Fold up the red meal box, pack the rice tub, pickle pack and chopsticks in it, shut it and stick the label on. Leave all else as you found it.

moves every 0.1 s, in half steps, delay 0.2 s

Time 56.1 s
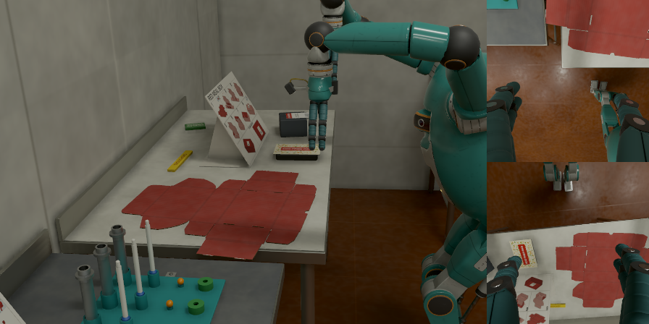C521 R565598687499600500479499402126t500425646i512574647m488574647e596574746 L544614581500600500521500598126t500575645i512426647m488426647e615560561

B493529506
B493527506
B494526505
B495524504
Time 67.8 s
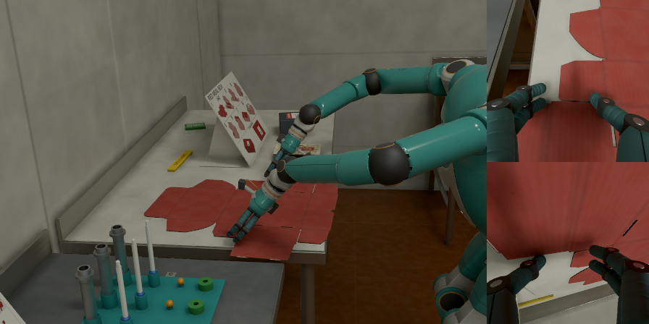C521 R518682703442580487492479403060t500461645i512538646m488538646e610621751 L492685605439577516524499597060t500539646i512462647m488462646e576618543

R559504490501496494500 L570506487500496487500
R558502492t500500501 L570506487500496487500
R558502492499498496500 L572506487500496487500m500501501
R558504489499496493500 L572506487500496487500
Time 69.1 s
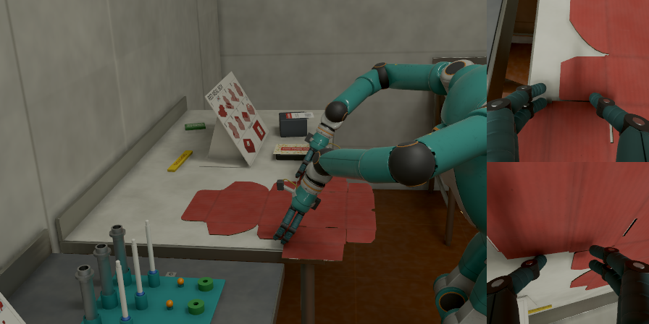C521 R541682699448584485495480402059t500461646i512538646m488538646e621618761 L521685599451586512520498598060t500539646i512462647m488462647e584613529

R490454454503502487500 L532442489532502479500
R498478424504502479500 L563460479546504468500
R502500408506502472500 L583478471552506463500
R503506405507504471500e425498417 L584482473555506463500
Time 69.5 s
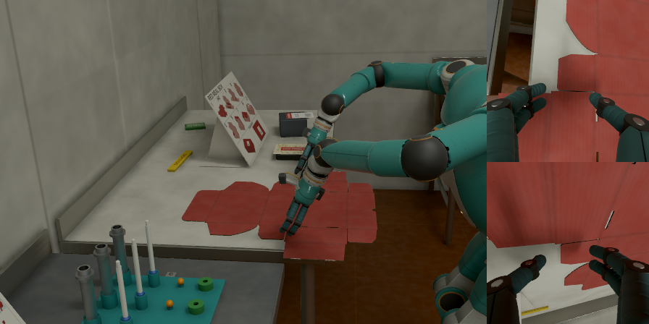C521 R540676694453587486493481402060t500461646i512538646m488538646e616615757 L525677598459588522519484597060t500539646i512462647m488462647e589608523

R504504407507504474500e431496412 L582482474555504463500e575502446
R505504411505502475500e441500412 L581482475554504461500e570518453
R505508411505502475500e447504406 L584488480552506465500e562512462
R502504408507502474500 L593494494552504475500e557494469
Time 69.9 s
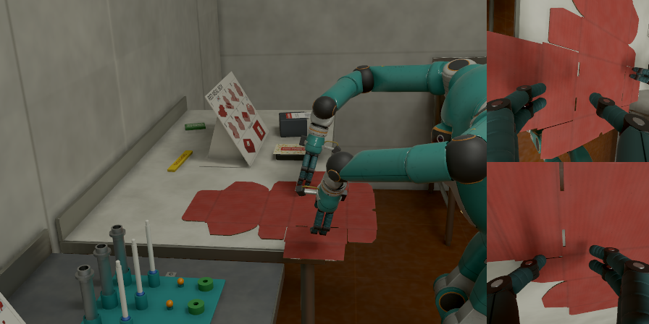C521 R542677671473596492487488402060t500461646i512538646m488538646e600615740 L546672592487578561510440579060t500539646i512462647m488462647e605604509

R505508408506504472500 L603504506550500485500
R504510414505504475500 L610512521546498493500
R503510431505502481500 L616516532543496499500
R502524462e495506455 L616522535544494500500e545536479
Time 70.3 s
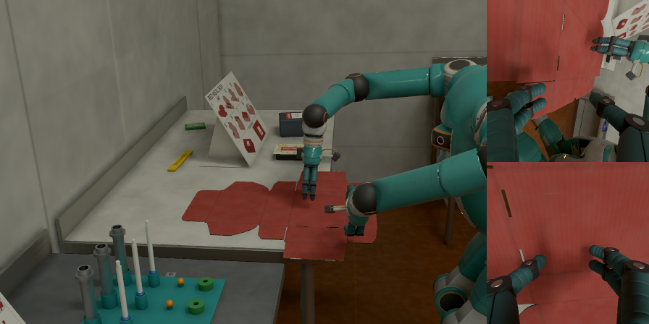C521 R543679654491600496483494402060t500461646i512538646m488538646e590617718 L565671592499555583500417555060t500539646i512462647m488462647e619603503

R501532489500500497500e500512482 L602532533540488501500
R498532501 L565554532526470500500
R500528500 L524566532513460497500
L490554529506468495500
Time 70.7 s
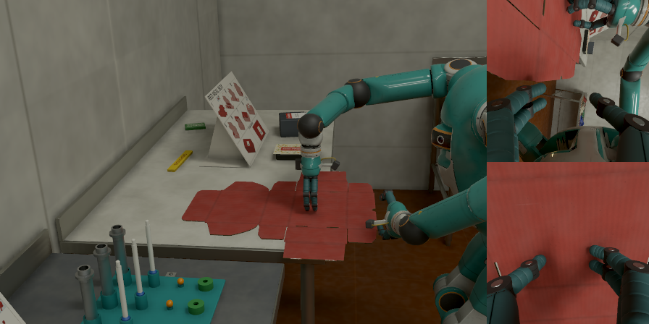C521 R544684644501600498482498402060t500461646i512538646m488538646e587619705 L590676600490524596496403524060t500539646i512462647m488462647e629610498

R500522503t500501500 L463530528503478497500
R500522503 L444512530500486500500
Rt500502501m500501501 L446502526
L467498514499498498500
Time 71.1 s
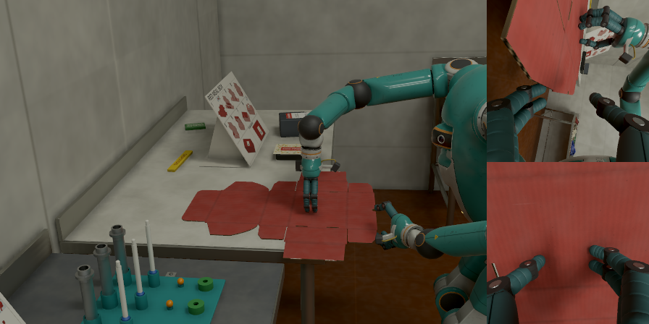C521 R544684644500600499482499402060t500460645i512537646m488537646e588619704 L586685607469520593490402518060t500539646i512462647m488462647e639632498

Ri500501501m500502501
Rt500502501
hold
Rt500502501
Ri500501500
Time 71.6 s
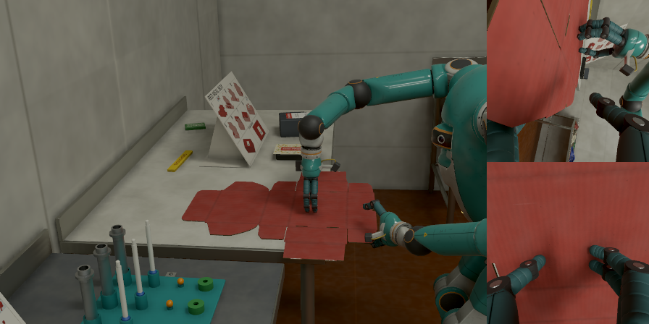C521 R544684644500600499482499402060t500460645i512538647m488537646e587619704 L581685609468521592489402518060t500539646i512462647m488462647e635636500

Rt500503501 L497500500
Rm500502501 L496500498
Ri500501500
hold
Rm500502501
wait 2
R500524503
L493490504503500485500
L485476504508498465500
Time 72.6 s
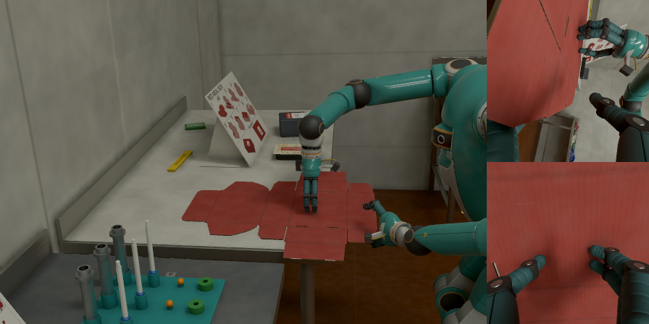C521 R544684644500600499482499402060t500461646i512538647m488538646e587619704 L581685609468521592489402518060t500539646i512462647m488462647e635636500

Ri500499500 L481468505509498454500e449442500
L479466506511498450500e444436504
Rm500503501 L478470508506500451500
L474476509498502450500m500504500
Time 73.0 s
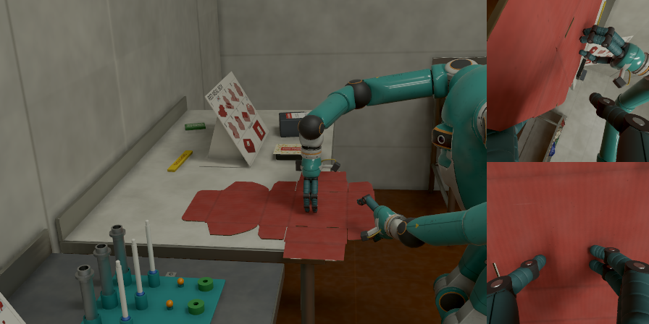C521 R544684644500600499482499402060t500461646i512538647m488538647e587619704 L579681610472523593468406514061t500539646i512462647m488460647e628628500

L471478508492502449500m500507499
L468480508491504451500i500502500m500508499e450444520
L466482509489502452500i500503500m500510499e456460523
Rt500503501 L465484508486496452500m500510499e461460522
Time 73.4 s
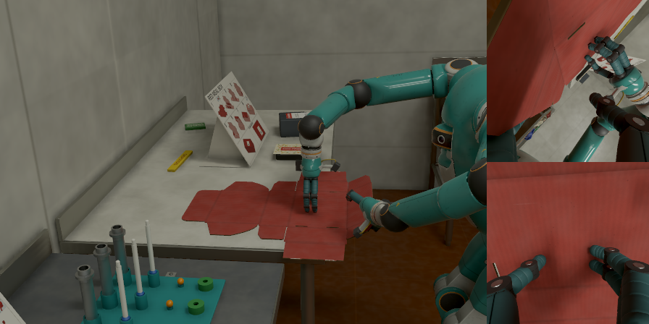C521 R544684644500600499482499402060t500461646i512538647m488538647e587619704 L574675611484534593432428515064t500539646i512460647m488456647e616614503

L461484509483492454500i500503500m500511499
L459486510477488456500i500504500m500511499
R500526500t500503500 L455488511473484460500
L452492511471482464500m500510500
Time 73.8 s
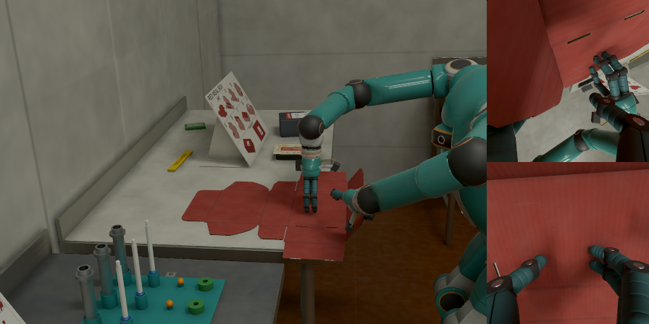C521 R544684644500600499482499402060t500461646i512538647m488538647e587619704 L568673612496548588411458519062t500539646i512461647m488459646e607605508

L444496510470484470500
Rt500503500 L432502512473488476500
Ri500501500 L429512514477492485500i500504500e441474564
L429524514479496494500e445482563
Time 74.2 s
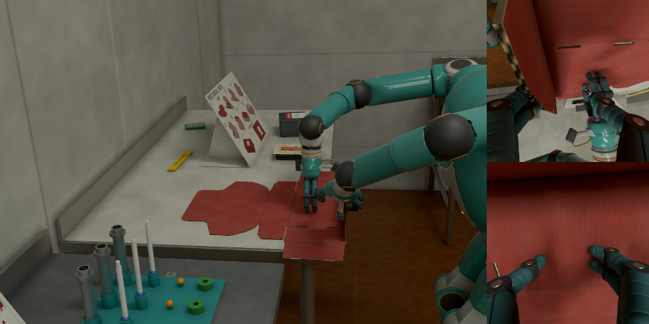C521 R544684644499600499482499402060t500461645i512538646m488538647e587619704 L560672613500564577403482515060t500539646i512461647m488464646e597595517

L446522510484498500500i500507499m500503499e464494542
L473514504i500509499m500498500
L502498493503502503500i500511499m500494500
Rt500502501 L529488479510506502500i500514499m500493501
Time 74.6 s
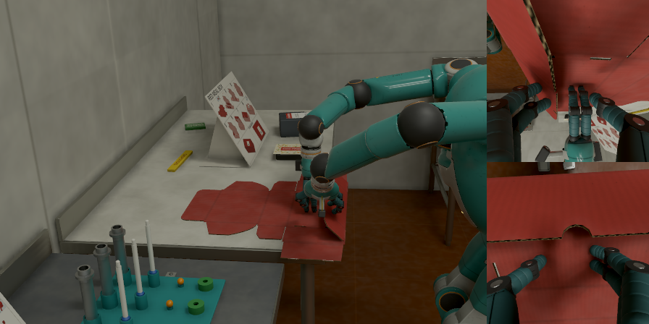C521 R543684644499600499481499402060t500461645i512538646m488538647e587619704 L547675615503574567401493513059t500539646i512456647m488469646e587592528

L546490465510508502500i500513499
Rm500502501 L548502458505512506500
L539514453501514507500m500499500
L525520446499514506500i500503500
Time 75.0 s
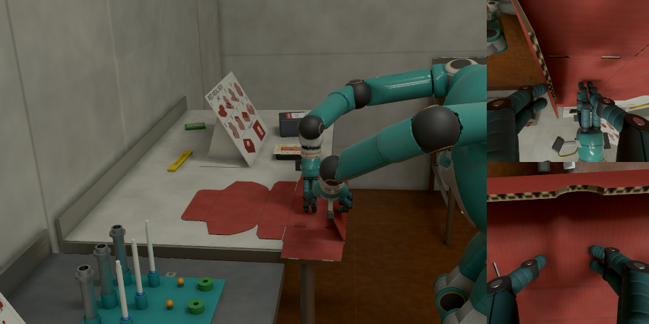C521 R543684644499600499481499402060t500461645i512538646m488538647e587619704 L554673610505571570402491516058t500539646i512466646m488463647e592592522

L504520445501512507500i500501500
L487516449502510506500i500499500
L467504473510506502500i500498500
Rt500502501 L448490503517504499500i500497500
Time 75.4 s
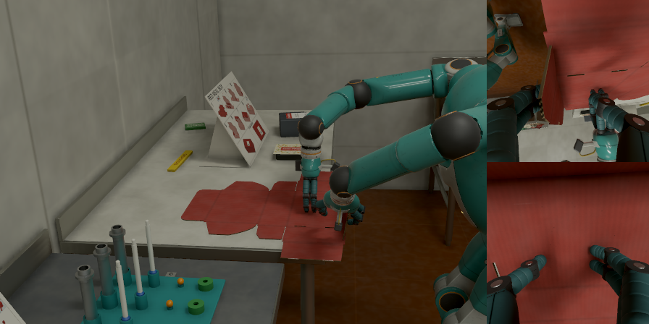C521 R543684644499600499481499402060t500461645i512538646m488538647e587619704 L559676599507571570404485525057t500539646i512468646m488462647e600594515

L448484532520502499500i500498500
L458484550520500499500i500499500
L477492563520500496500i500498500e467522527
L493498570520498496500i500498500m500506500
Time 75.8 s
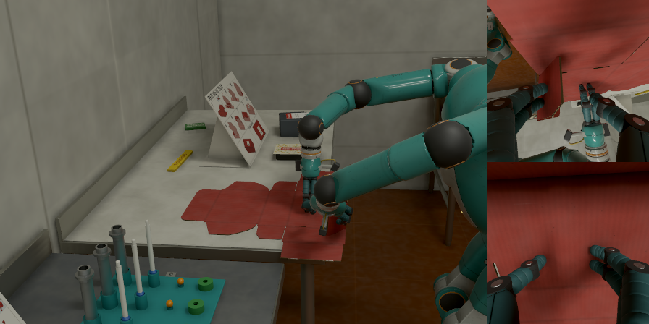C521 R543684644499600499481499402060t500461646i512538646m488538647e587619704 L550674601509562578405482526061t500539646i512465646m488459647e597598516

L503502554513498497500
Lm500503500
L501502504
hold
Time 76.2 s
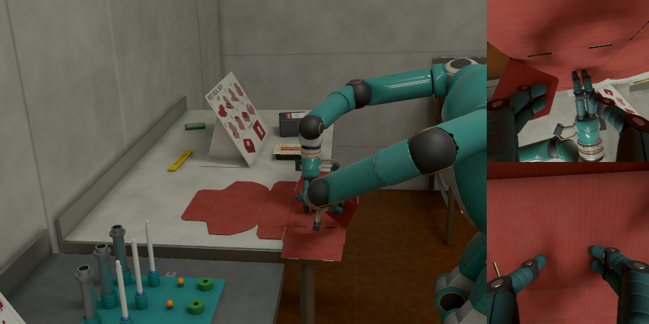C521 R543684644499600499481499402060t500461646i512538646m488538647e588619704 L549673613511552585405482523059t500539646i512463646m488463647e591603521

L497502500
hold
Lm500499500
Rm500502500
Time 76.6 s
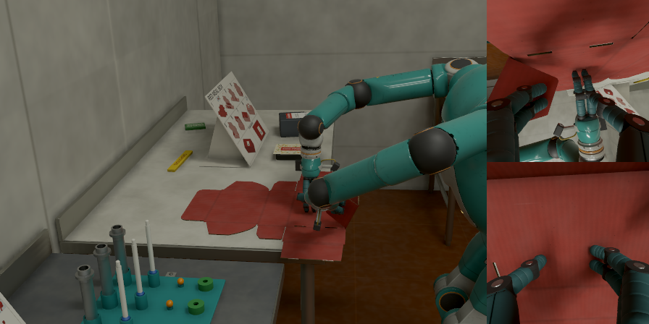C521 R543684644499600499482499402060t500461646i512538646m488538647e588619704 L549673613510552585404482523059t500539646i512463646m488464647e591603521

Lm500498500
L498504501
Lm500498500
Lm500498500
Rm500501501 Lm500498500
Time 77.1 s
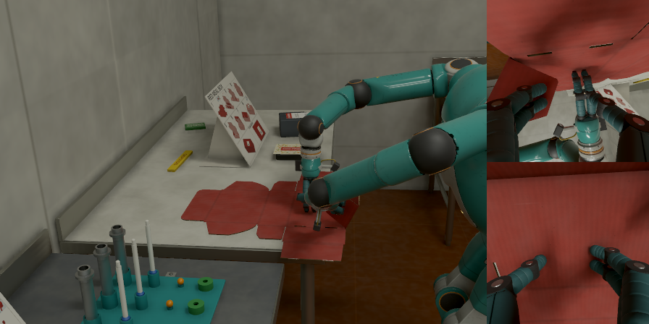C521 R543684644500600500482499402060t500461646i512538646m488538646e587619704 L549673613510552585404482523059t500539646i512463646m488463646e591603521

Rt500501500 Lm500498500
hold
Ri500500501 L496502498m500498500
L498494473491504505500
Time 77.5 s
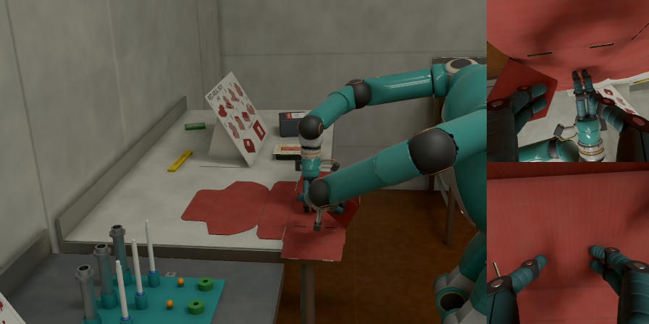C521 R543684644500600499482499402060t500461646i512538646m488538646e587619703 L549673613510552585404482523060t500539646i512463646m488462646e591603521

L502484442480508511500
L514466442477512516500
R503522503t500502501 L528448459478520523500
R501496523496502498500 L538434480480526529500m500501500
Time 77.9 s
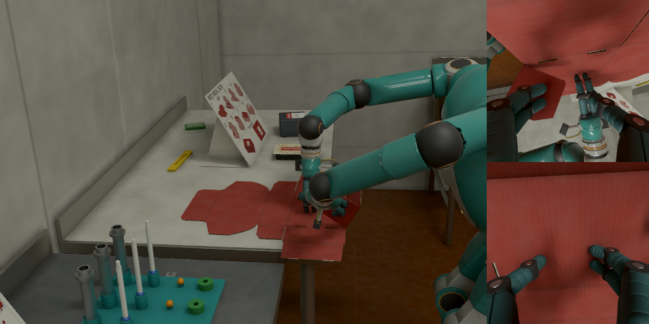C521 R543684644499600499482499402060t500461645i512538647m488538647e588619704 L549671605510561579407478529060t500539646i512463646m488461646e594599519

R498464548495510497500 L543430496481530531500
R492448569482536494500 L531450522483532532500
R488458580470564491500t500499500m500499500 L513480544483532530500
R484476585464580488500i500500499m500499499e540510609 L500500557485532525500e458482540
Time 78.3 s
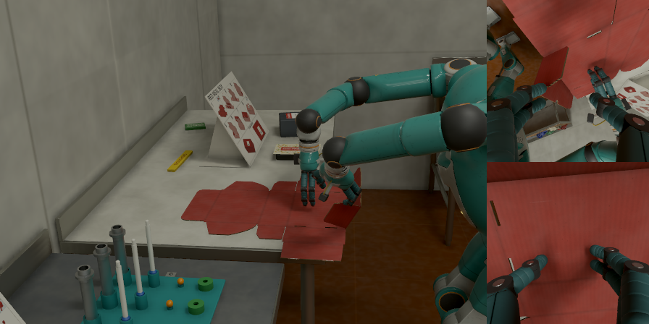C521 R543679650501600495475496403059t500463646i512538647m488539647e588618709 L557657601509574567421464550060t500539646i512463646m488461646e603589513

R483478584463582489500e549510604 L496504558486532527500
R485478582463582489500e558514600 L499504555486530527500
R485478582463582489500e562514592 L500502554486528527500
R483486581465582482500e559516576 L500508554486530527500
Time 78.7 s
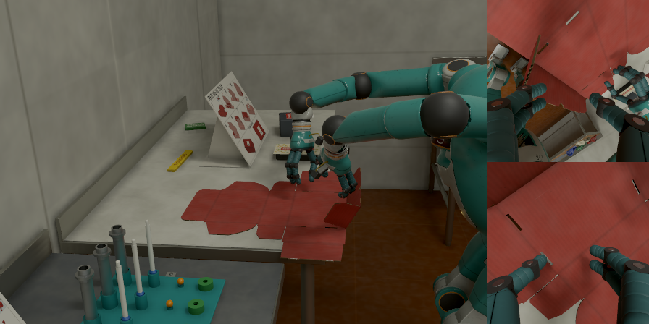C521 R539672668497595468425477438059t500462646i512538647m488538646e596619732 L557656613507583556445457571060t500539646i512463646m488462646e596585520

R477490576467580478500e551512556 L499506555486530527500
R470498568469578471500e536510535 L499508555486530527500
R467506563468576464500e521512519 L500510554484530528500
R464510560468576461500 L504522543487528526500
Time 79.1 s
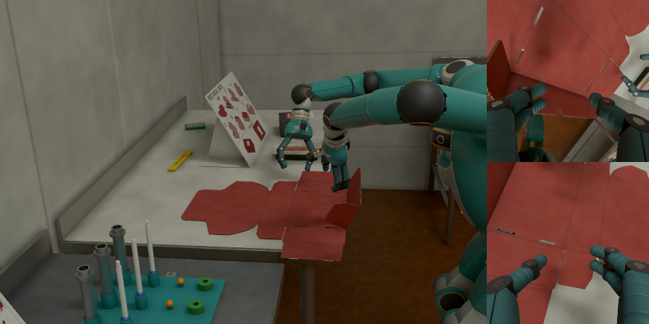C521 R535669685484585450402481500060t500462646i512538646m488538646e608622749 L557657625501589545472457586060t500539646i512463646m488462646e588581531

R463510559470576460500 L510536531489524522500
R462508554470574460500 L512546521490522519500
R460512548470574460500 L512550518491520518500
R458514534469574458500 L514554514491518518500
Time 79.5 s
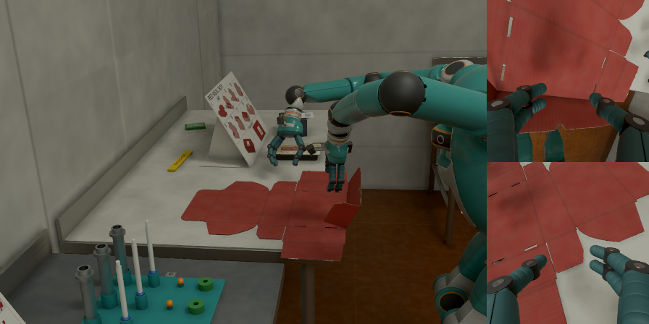C521 R527670698476578442418516555060t500462646i512538646m488538646e612624752 L558663633493592537498462593060t500539646i512463646m488462646e581579543

R458514519465572457500e489506486 L514552511491518518500
R456514503462568456500 L512552508493516513500
R454516491462566456500 L513552507494514512500
R453518484462568454500 L513554503496510508500
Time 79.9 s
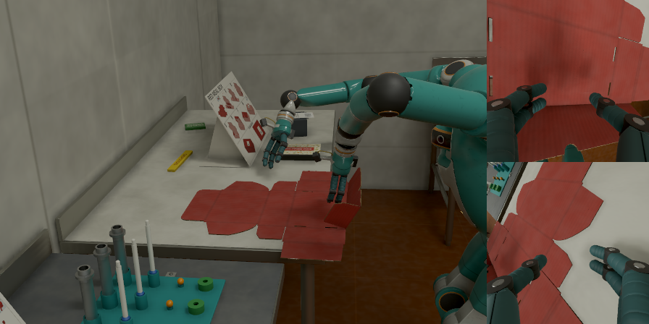C521 R517672704467571438467553578060t500462646i512538646m488538646e611626750 L561674636486593533516469594060t500539646i512463646m488462646e576581551

R452516482462566454500 L511552501498506504500
R459510466470544473500 L506536501
R469506446482518494500 L504518499500500500500
R472502437488504504500 Li500497502
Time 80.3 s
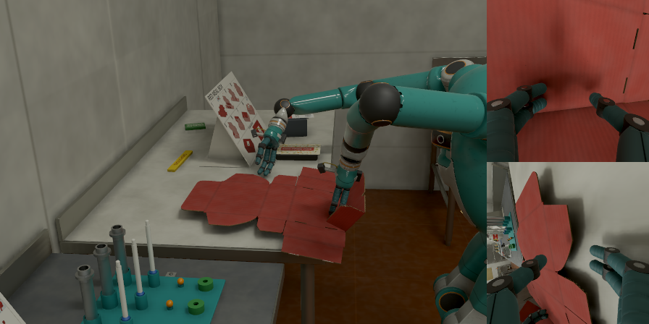C521 R508675701460566436519574564060t500462646i512538646m488538646e605629742 L563684637483593532524473593059t500539646i512463646m488462646e573587555

R472500437491500508500
R485492453489500509500 Li500496502m500499501
R498482473486500511500 L500506500
R505486491488500507500 L497492503i500495502e503488503
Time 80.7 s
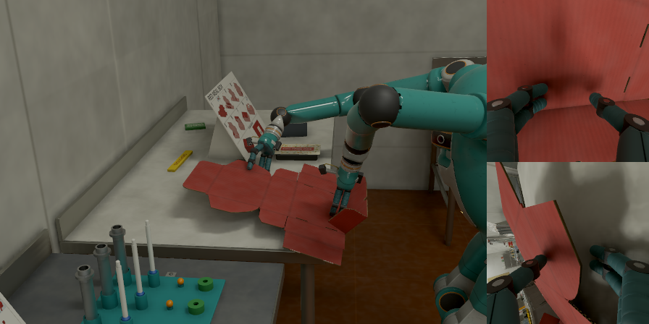C521 R501675689456558432525581553060t500462646i512538646m488538646e601633734 L564685637482593531524473593059t500539646i512464646m488463646e573588556

R502494499 L490474503i500495502
R500498500498500501500 L468470502493496504500
L452482501479492509500i500500499
L437498502469490515500i500502499
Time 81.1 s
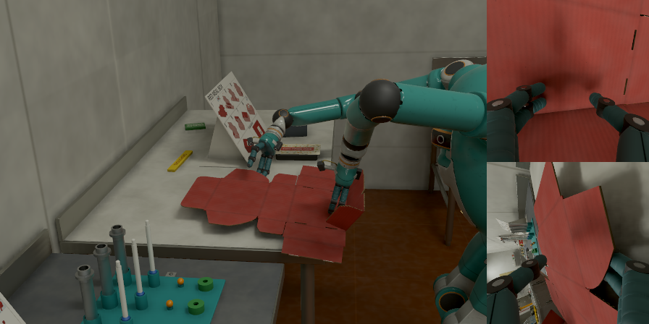C521 R501672685453551428520586547060t500462646i512538646m488539646e603635735 L562682637482594531524474594061t500539646i512460648m488462647e573586556

L426508501462488520500e488492590
L439516501470490517500e492496582
Ri500499500e500492503 L462520500480492511500e493508555
L483526498489496506500
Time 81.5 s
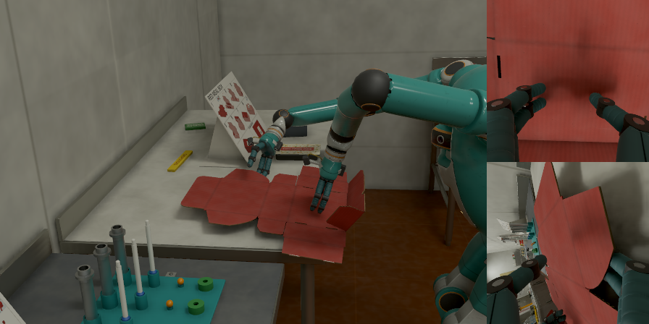C521 R501672685453550428520586547060t500462646i512538646m488539646e603635736 L548682637469595506518499598061t500539646i512461647m488461647e571583569

L494530499
Rm500498500 L497530497
Rm500496500 Lm500501500
Rm500495500 Lm500502500
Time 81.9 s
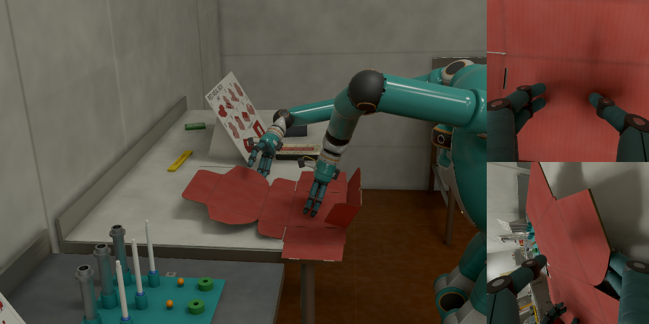C521 R502672685452550428520586547061t500462646i512538646m488541647e603634736 L544685637465594500516506599060t500538645i512462647m488461647e570584577

Lt500502501
Rt500503499i500498500m500498500
Rm500498500 L499522496m500503501
Rt500511498i500492499m500491499 L499518496t500503501
R507490496499488514500t500520495i500485497m500483497 Lm500504501
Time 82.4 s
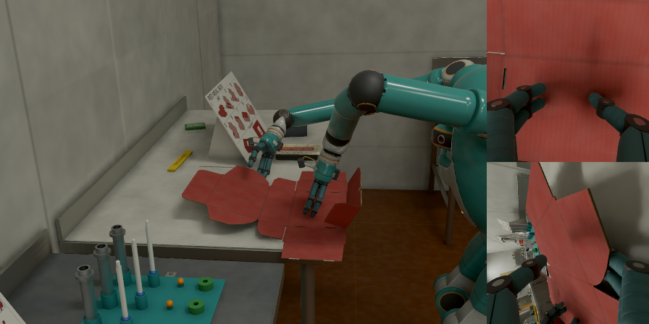C521 R502672685453550428520586547060t500462646i512538646m488541647e603635736 L544685637466594501516505599060t500538645i512462647m488460646e570585577

R519480495497472531500t500526492i500479496m500477496
R526474491496466539500t500494501i500501501m500495500 Lt500503502
R528472487497466541500t500486504 Lm500504501
R534470485497468544500i500513503m500505502
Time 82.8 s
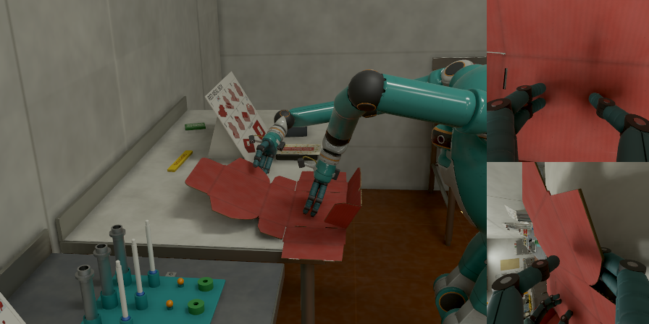C521 R505669684456543421501588547025t500484640i512523644m488529645e604637737 L544685637466594500516505599060t500538645i512462647m488461646e570585577

R543472483495472545500i500508502
R547474482495474548500i500505500 Lt500504501
R549476481498476548500i500502500m500494499 Lm500504500
R555482479502478547500i500498499m500492499
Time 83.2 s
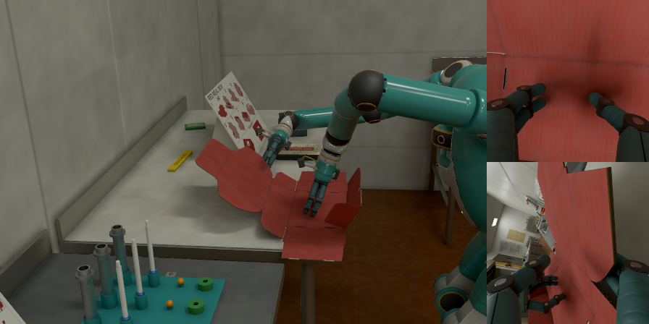C521 R513663681463527411461582542053t500467645i512536647m488539647e608643738 L544685637466594501516505599060t500538646i512462647m488461647e570584576

R559486478507478546500i500496499m500491499e536524522 Lm500505500
R558496479512478547500m500490499e531516522
R553506483517478546500m500489499
R545518489521478542500i500499500m500489499
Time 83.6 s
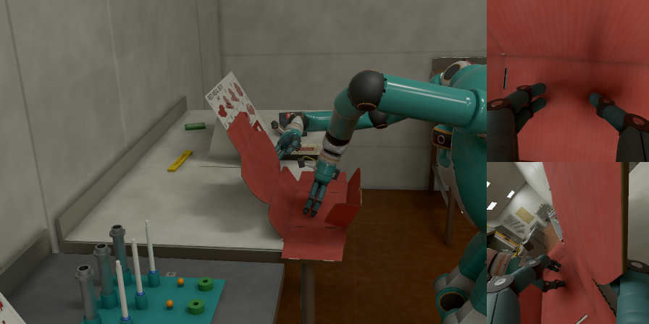C521 R526659676470519406428560535053t500466645i512535647m488538647e616649743 L544685637466594501516505599060t500539646i512462647m488462647e570585576

R541526493526476538500
R536528499528478537500m500491498
R532532505529480536500
R526540523525484537500
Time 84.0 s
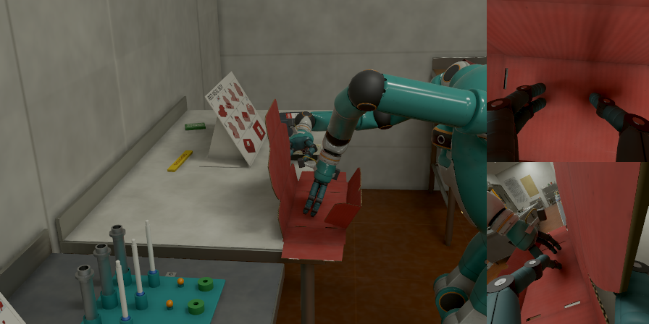C521 R536662674479527406408527528050t500466645i512533646m488533647e620651746 L544685637466594501516505599060t500539646i512462647m488462647e570585576

R519546542516490539500
R510548544506500539500
R506548529500508541500m500494499 Lt500504500
R500544497502518540500e556546499
